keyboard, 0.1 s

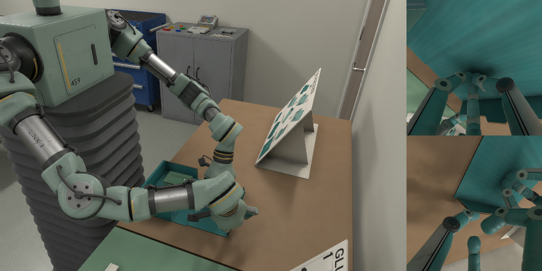R 85 650 590, 18 88 45, 32 -48 81, 11, tips 0 2 147, 17 9 108, -17 10 109. L 41 672 669, -13 94 -32, 35 35 87, 0, tips 0 3 145, 5 -5 146, -5 -6 146. Base. Camera 688, 0 53 85, 100 -1 0

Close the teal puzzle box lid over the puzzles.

R> a5 f1 w2 k1 z3 L> z40
